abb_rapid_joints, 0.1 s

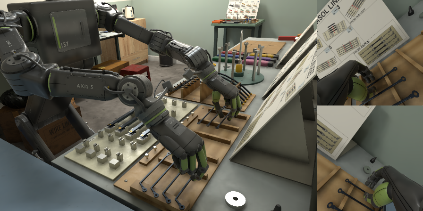R joints 73 24 -72 45 54 -48 26, 732 -232 45, 8 0 -100, 100 1 8, 17, tips 15 31 125, 24 63 126, 6 62 126, -10 40 66, -22 39 60. L joints 65 14 -64 56 31 -58 44, 699 107 23, 9 0 -100, -100 -1 -9, 14, tips 15 -32 124, 24 -61 125, 7 -62 125, -10 -40 66, -22 -39 60. Torso joints 367. Base. Camera 934 -618 420, -52 74 -43, 83 56 -6
T_ROB_R: MoveAbsJ [72.8,23.5,-71.6,45.1,53.8,-47.6,26.4], vmax, fine, tool0;
T_ROB_R: g_MoveTo 16.6;
T_ROB_R: Set_thumb [14.9,30.9,124.6];
T_ROB_R: Set_index [24.1,62.6,125.5];
T_ROB_R: Set_middle [5.9,62.5,125.6];
T_ROB_R: Set_ring [-9.9,40.1,66.3];
T_ROB_R: Set_little [-21.6,38.7,59.6];
T_ROB_L: MoveAbsJ [65.0,14.1,-64.2,55.9,31.4,-58.1,44.2], vmax, fine, tool0;
T_ROB_L: g_MoveTo 14.3;
T_ROB_L: Set_thumb [14.9,-32.1,124.0];
T_ROB_L: Set_index [23.7,-61.3,125.3];
T_ROB_L: Set_middle [6.7,-61.6,125.1];
T_ROB_L: Set_ring [-10.0,-40.2,65.8];
T_ROB_L: Set_little [-21.5,-39.1,59.6];
Set_torso [366.7];
Set_base [0.0,0.0,0.0];

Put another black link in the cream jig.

T_ROB_R: g_MoveTo 16.9;
T_ROB_R: Set_thumb [15.0,30.6,124.6];
T_ROB_R: Set_middle [5.9,62.0,125.8];
T_ROB_R: Set_ring [-10.0,40.3,65.5];
T_ROB_R: Set_little [-21.4,38.7,59.7];
T_ROB_L: g_MoveTo 12.9;
T_ROB_L: Set_thumb [14.9,-34.1,124.0];
T_ROB_L: Set_index [23.7,-58.7,125.3];
T_ROB_L: Set_middle [6.8,-59.1,125.1];
T_ROB_L: Set_little [-21.3,-39.1,59.6];
